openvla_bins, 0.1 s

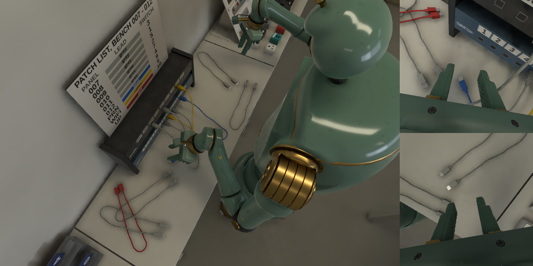R 192 -381 1069, -22 47 85, -29 -87 41, 33. L -109 76 921, -71 26 66, 5 -91 42, 39. Base. Camera 998, -2 -41 -91

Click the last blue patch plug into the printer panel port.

128 128 128 128 128 128 76 123 144 137 128 127 122 90 128 128 128
